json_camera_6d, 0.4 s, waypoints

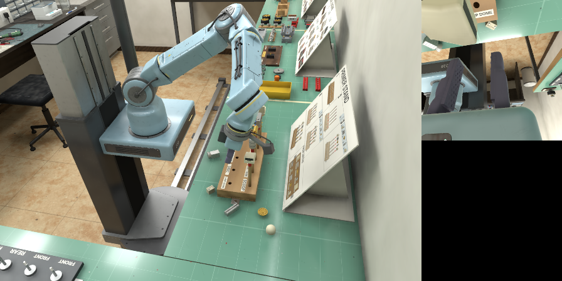R 50 48 898, -19 74 64, -19 61 -77, 36. Base. Camera 743, -7 -79 -61
{"arm": {"position": [0.050, 0.048, 0.898], "rotation": [0.963, 0.267, -0.028, -0.192, 0.613, -0.766], "gripper": 0.036}, "base": [0.000, 0.000, 0.000]}

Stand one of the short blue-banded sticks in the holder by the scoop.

{"arm": {"position": [0.050, 0.047, 0.898], "rotation": [0.963, 0.266, -0.027, -0.191, 0.612, -0.767], "gripper": 0.036}, "base": [0.001, 0.074, 0.000]}
